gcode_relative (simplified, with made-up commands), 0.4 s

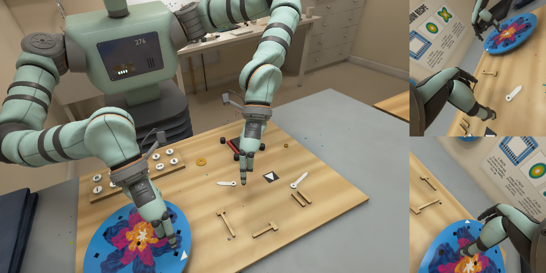R 631 -67 97, -1 6 -100, 100 8 -1, 48, tips 13 -2 105, 13 79 105, 5 37 63. L 572 148 95, -1 -6 -100, -81 59 -2, 49, tips 13 2 104, 13 -83 106, 5 -37 63. Base. Camera 876 -46 480, -74 25 -62, 40 91 -10

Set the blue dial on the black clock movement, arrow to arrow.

T1 G91 G1 X13.9 Y-85.7 Z-1.0 A8.4 B1.3 C11.8 S48.4
T1 M100 (thumb) 0.1 -5.7 -2.6
T1 M100 (index) 0.0 7.6 -3.1
T2 G91 G1 X-10.9 Y-82.0 Z-1.0 A-7.4 B3.4 C29.8 S48.2
T2 M100 (thumb) 0.1 0.1 -0.9
T2 M100 (index) 0.0 -0.4 0.6
T2 M100 (middle) 1.0 -0.2 -0.5
